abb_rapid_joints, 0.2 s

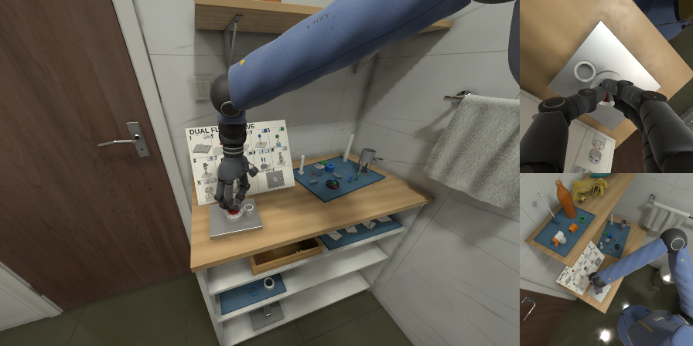R joints 132 -2 -112 107 -52 38 43, 556 228 69, -8 1 -100, -93 35 8, 0, tips 0 -12 176, 15 2 175, -15 19 179. Torso joints 421. Base. Head 16 31. Camera 142 23 460, 83 23 -51, 27 -96 0
MoveAbsJ [132.3,-1.7,-111.9,106.8,-52.1,38.0,43.3], vmax, fine, tool0;
g_MoveTo 0.3;
Set_thumb [0.0,-12.2,175.9];
Set_index [15.2,1.8,175.2];
Set_middle [-15.2,19.4,178.9];
Set_torso [420.9];
Set_base [0.0,0.0,0.0];
Set_head [15.8,30.6];

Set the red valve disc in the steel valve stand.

MoveAbsJ [132.1,-1.7,-112.0,106.9,-52.0,37.7,43.4], vmax, fine, tool0;
g_MoveTo 0.0;
Set_thumb [0.0,-4.0,172.6];
Set_index [15.2,0.9,174.4];
Set_middle [-15.2,8.6,175.7];
Set_base [0.1,-0.1,0.0];
